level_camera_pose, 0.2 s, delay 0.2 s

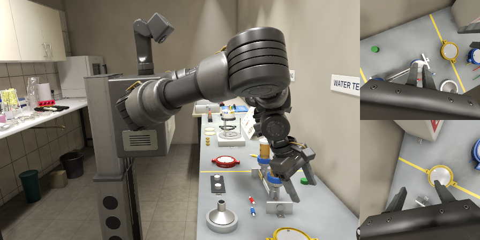R 328 367 615, 40 91 -6, -81 32 -50, 71. L 330 328 806, 30 91 -28, -67 0 -74, 12. Base. Camera 541, -1 23 97, 100 6 0
R582592404540591494419532450071 L582582452530591472433500426012 B500500500

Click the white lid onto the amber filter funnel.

L582585452530591472433500426000
